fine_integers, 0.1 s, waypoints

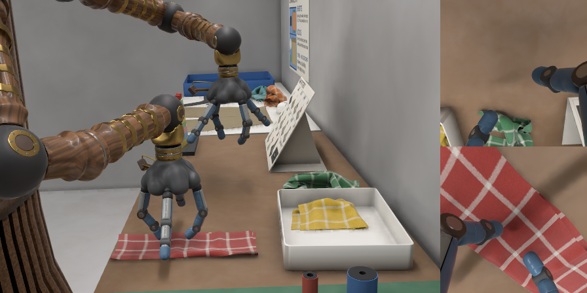R 413 -150 37, 0 0 -100, 100 1 0, 45, tips 0 -32 179, 146 0 157, 0 32 179, -146 0 158. L 540 247 164, 1 0 -100, -65 76 -1, 70, tips 0 45 179, 146 0 158, 0 -45 179, -146 0 157. Base. Camera 589 -1220 522, -6 97 -26, 100 5 -4
41304,-15032,3657,22139,22261,15,4468,0,-3214,17881,14574,7,15732,9,3214,17868,-14581,-14,15781,53960,24680,16424,-10834,29441,-101,7037,0,4508,17910,14603,7,15760,-22,-4490,17896,-14631,-7,15734,0,0,0

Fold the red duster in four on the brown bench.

43547,-14944,2926,22282,22168,-21,4507,0,-3296,17943,14606,7,15703,9,3227,17864,-14511,-14,15798,53943,24701,16428,-10617,29479,-102,7024,0,4518,17909,14569,7,15797,-30,-4499,17890,-14626,-8,15745,9,41,-2
